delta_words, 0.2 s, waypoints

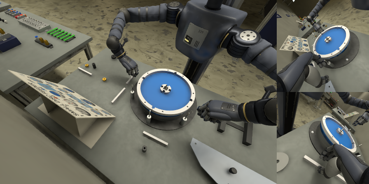R -36 587 597, 0 100 0, 87 0 -49, 24, tips 15 27 124, 24 66 126, 6 66 125, -10 40 66, -21 39 59. L 296 468 225, 0 100 0, 80 0 -60, 32, tips 15 -23 124, 24 -70 125, 6 -70 125, -10 -40 66, -22 -40 59. Base. Camera 641, 1 80 60, 100 -1 0

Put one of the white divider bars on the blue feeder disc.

R down 24 near 1 tipaway 0 close 1t500501500m500500500l500500500 L right 0 tipaway 0 open 1t500499500i500501500m500501499r500500500l500500500 B500500500
